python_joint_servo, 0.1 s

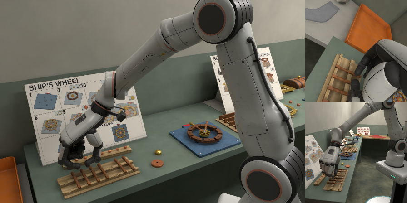R joints 15 19 110 36 50 -108, 616 -20 49, -1 -2 -100, 70 72 -2, 1, tips 24 50 155, 26 84 156, 9 61 105, -14 57 94, -30 55 84. Torso joints 508. Base. Camera 81 583 603, 39 -84 -38, -91 -42 -1
arm.servo_j([0.258, 0.329, 1.921, 0.626, 0.865, -1.893])
arm.gripper.move(0.001)
arm.move_thumb(0.024, 0.050, 0.155)
arm.move_index(0.026, 0.084, 0.156)
arm.move_middle(0.009, 0.061, 0.105)
arm.move_ring(-0.014, 0.057, 0.094)
arm.move_little(-0.030, 0.055, 0.084)
torso.move(0.508)
base.move(0.000, 0.000, 0.000)

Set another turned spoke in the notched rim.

arm.servo_j([0.217, 0.381, 1.897, 0.692, 0.842, -1.941])
arm.move_thumb(0.024, 0.051, 0.155)
arm.move_index(0.025, 0.084, 0.156)
arm.move_ring(-0.014, 0.058, 0.094)
